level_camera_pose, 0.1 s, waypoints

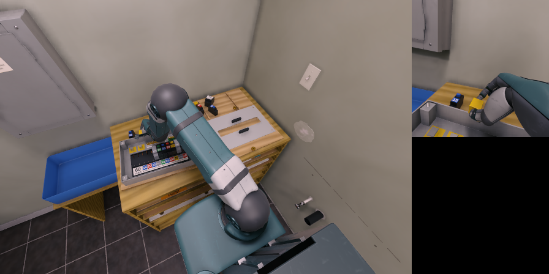R -365 745 578, -57 82 6, -19 -21 96, 11, tips 15 29 124, 16 65 125, 7 45 63. Base. Head -24 54. Camera 870, 0 81 59, 100 0 0
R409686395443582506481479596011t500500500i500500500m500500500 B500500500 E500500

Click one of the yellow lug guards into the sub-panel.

R397689384442581501473479594000t502516495i502484495
